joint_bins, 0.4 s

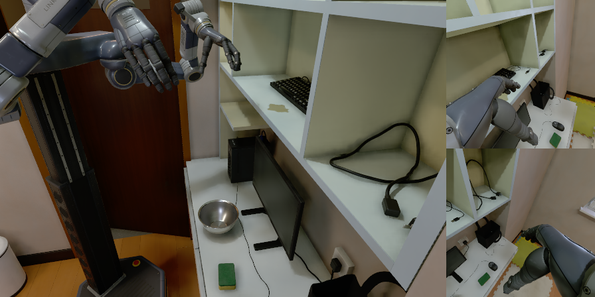R joints 9 116 -57 63 62 -109 84, 567 -28 824, 17 32 -93, 85 -52 -2, 96, tips 15 -12 123, 21 106 124, 4 106 125, -13 107 122, -28 104 102. L joints 62 90 -37 98 81 -89 44, 504 262 771, 25 -40 -88, -97 -11 -22, 96, tips 15 12 123, 21 -106 124, 4 -106 125, -13 -107 122, -28 -104 102. Torso joints 845. Camera 994 -445 974, -48 72 -50, 83 55 0

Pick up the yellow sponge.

127 128 128 127 128 128 127 255 128 128 128 128 128 128 128 128 128 128 128 128 128 128 128 127 117 120 138 117 133 134 255 128 128 128 128 128 128 128 128 128 128 128 128 128 128 128 128
